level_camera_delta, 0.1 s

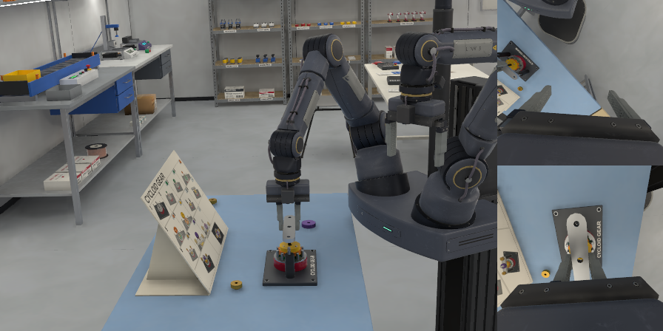R 75 648 1561, 0 100 0, 100 0 -8, 32. L 333 393 1299, 0 100 0, 65 0 -76, 110. Base. Camera 775, -1 29 96, 100 5 0

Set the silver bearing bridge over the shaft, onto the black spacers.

R500504500500500500494 L500500500500500500500
